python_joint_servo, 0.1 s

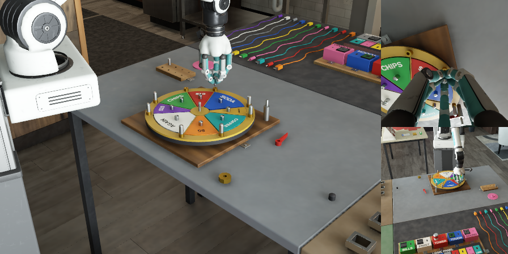R joints -17 45 95 0 40 69, 604 170 84, 0 0 -100, 62 -79 0, 7, tips 0 -11 146, 10 -3 146, 6 9 146, -7 10 146, -11 -4 146. Torso joints 733. Base. Camera -55 -1105 725, 35 79 -50, 91 -42 -2
arm.servo_j([-0.301, 0.790, 1.653, 0.001, 0.697, 1.206])
arm.gripper.move(0.007)
arm.move_thumb(0.000, -0.011, 0.146)
arm.move_index(0.010, -0.003, 0.146)
arm.move_middle(0.006, 0.009, 0.146)
arm.move_ring(-0.007, 0.010, 0.146)
arm.move_little(-0.011, -0.004, 0.146)
torso.move(0.733)
base.move(0.000, 0.000, 0.000)

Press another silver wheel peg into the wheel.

arm.servo_j([-0.303, 0.791, 1.650, -0.006, 0.699, 1.213])
arm.gripper.move(0.000)
arm.move_thumb(0.000, 0.000, 0.140)
arm.move_index(-0.005, 0.001, 0.136)
arm.move_middle(-0.002, -0.002, 0.137)
arm.move_ring(0.001, -0.001, 0.138)
arm.move_little(0.004, 0.001, 0.137)
